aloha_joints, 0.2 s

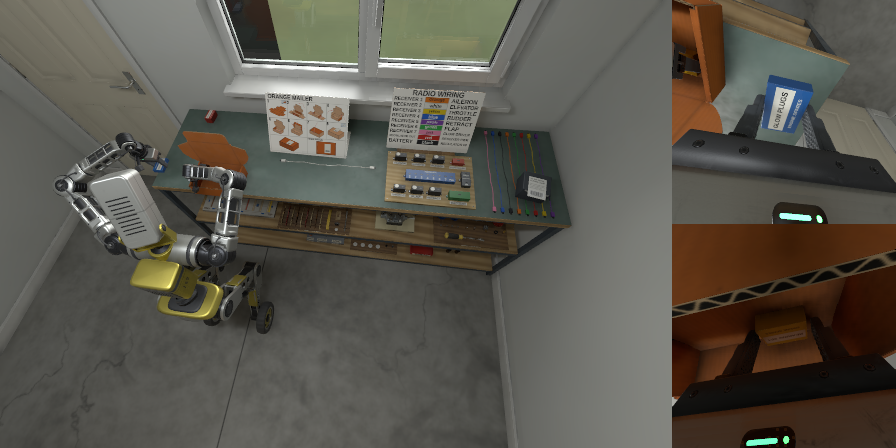R joints 116 6 -113 92 -97 67 -91, 514 27 25, 53 0 -85, 0 100 0, 67. L joints 130 48 -107 98 -71 93 -129, 460 235 152, 20 1 -98, -7 100 0, 49. Torso joints 270. Base. Camera -269 -787 1233, 43 11 -90, 14 -99 -5
[2.272, 0.838, -1.864, 1.707, -1.247, 1.621, -2.251, 0.44, 2.027, 0.106, -1.972, 1.609, -1.695, 1.169, -1.592, 0.61, 0.270, 0.000, 0.000, 0.000]

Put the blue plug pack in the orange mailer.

[2.272, 0.838, -1.864, 1.707, -1.247, 1.621, -2.251, 0.42, 2.086, 0.124, -1.917, 1.596, -1.623, 1.225, -1.653, 0.61, 0.270, 0.000, 0.000, 0.000]
